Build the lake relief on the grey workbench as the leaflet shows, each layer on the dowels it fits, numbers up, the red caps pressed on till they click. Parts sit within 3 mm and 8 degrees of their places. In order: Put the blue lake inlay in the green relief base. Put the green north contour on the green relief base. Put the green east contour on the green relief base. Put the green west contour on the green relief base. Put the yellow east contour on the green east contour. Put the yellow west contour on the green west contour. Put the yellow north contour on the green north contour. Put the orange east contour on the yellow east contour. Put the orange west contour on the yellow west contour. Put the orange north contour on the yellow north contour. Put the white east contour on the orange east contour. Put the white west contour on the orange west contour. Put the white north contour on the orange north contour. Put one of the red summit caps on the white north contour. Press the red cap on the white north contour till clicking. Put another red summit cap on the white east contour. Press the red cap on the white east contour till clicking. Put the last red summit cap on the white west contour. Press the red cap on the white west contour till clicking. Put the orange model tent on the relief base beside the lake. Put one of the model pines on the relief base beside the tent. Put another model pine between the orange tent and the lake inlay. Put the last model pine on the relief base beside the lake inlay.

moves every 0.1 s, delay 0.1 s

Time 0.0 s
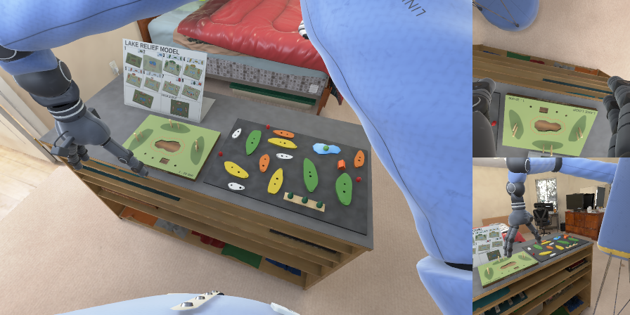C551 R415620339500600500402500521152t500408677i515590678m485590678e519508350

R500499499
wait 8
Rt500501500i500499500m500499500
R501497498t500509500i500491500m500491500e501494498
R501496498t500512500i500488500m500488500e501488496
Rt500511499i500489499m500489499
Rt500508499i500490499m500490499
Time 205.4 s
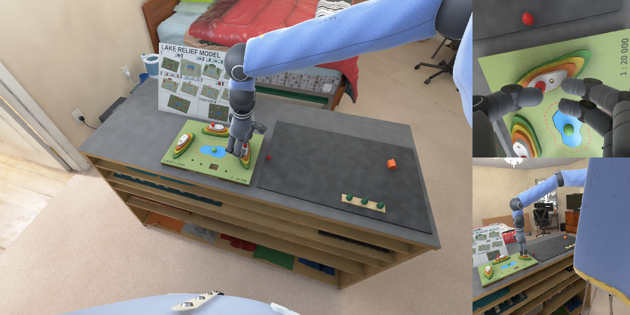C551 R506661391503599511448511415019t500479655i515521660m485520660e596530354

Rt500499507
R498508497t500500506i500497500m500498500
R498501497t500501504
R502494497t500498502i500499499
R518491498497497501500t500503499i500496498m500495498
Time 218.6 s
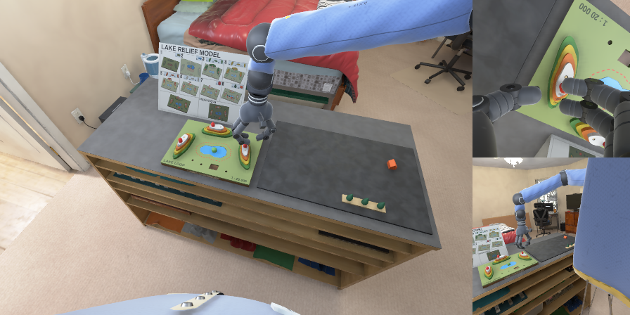C551 R518654392497600499401497486023t500476659i515522660m485522660e608528349

R555499494500504499500e544499478
R555499494500504499500e543498476
R554499494500504499500e541499475
R555499494499504499500e540500474
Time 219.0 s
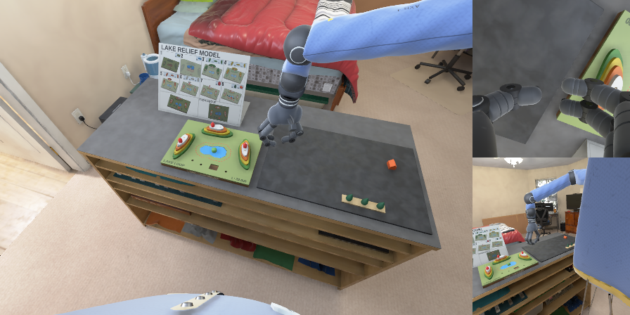C551 R542654389497600500400497491023t500476659i515522660m485522660e627526340

R555499494499504499500e539501473
R554498494500504499500e537501472
R554498493500504499500e535500471
R555498494500504499500e534501470
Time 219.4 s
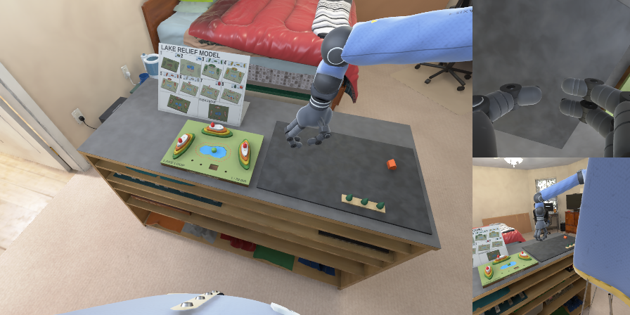C551 R565654387498600500400498497023t500476659i515522660m485522660e643526328

R555499494500504499500e532502470
R555499494500504499500e531502469
R555499494500504499500e529502469
R555498494500504499500e527502469
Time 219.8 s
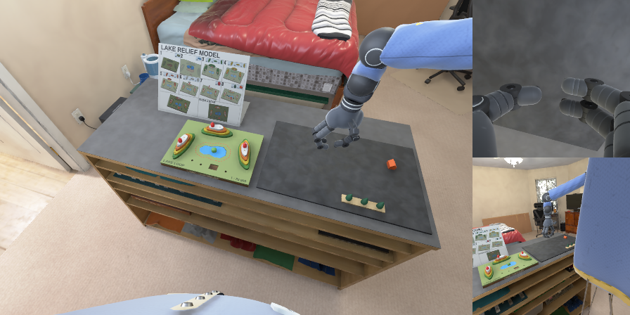C551 R589654384498600500400498503023t500476659i515522660m485522660e657526314

R554498494500505499500e525504470
R554498494500505499500e523503470
R554498494500504499500e523509470
R555499493500504499500
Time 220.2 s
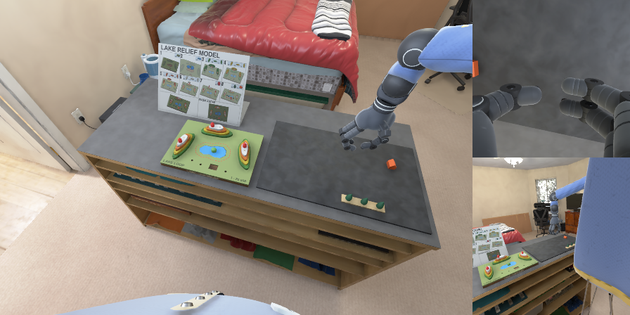C551 R613654382498600500400498510023t500476659i515522660m485522660e668526301

R555500493500504499500
R554503494500504498500
R552506495500504498500e513507479
R548514495500504499500e510509484
